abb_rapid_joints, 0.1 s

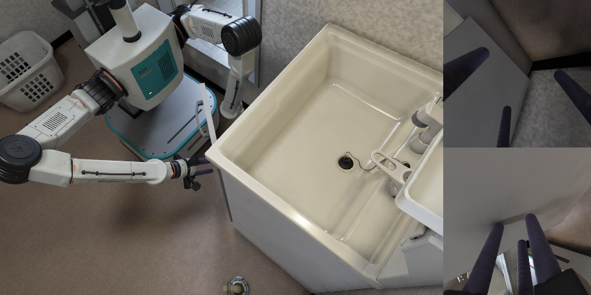R joints 146 54 12 133 20 -12 114, 488 -121 439, 28 75 -60, 56 -63 -53, 42. L joints 118 -7 12 126 23 58 30, 511 209 231, 56 27 -78, -81 39 -45, 116. Torso joints 209. Camera 906 -392 1507, -36 29 -89, 75 65 -9
T_ROB_R: MoveAbsJ [145.6,53.7,11.7,133.1,20.3,-12.5,114.2], vmax, fine, tool0;
T_ROB_R: g_MoveTo 42.2;
T_ROB_L: MoveAbsJ [117.8,-7.2,12.0,126.5,22.5,58.2,29.8], vmax, fine, tool0;
T_ROB_L: g_MoveTo 115.6;
Set_torso [208.5];

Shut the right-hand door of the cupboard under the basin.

T_ROB_R: MoveAbsJ [136.4,54.8,23.7,134.9,20.2,3.7,111.1], vmax, fine, tool0;
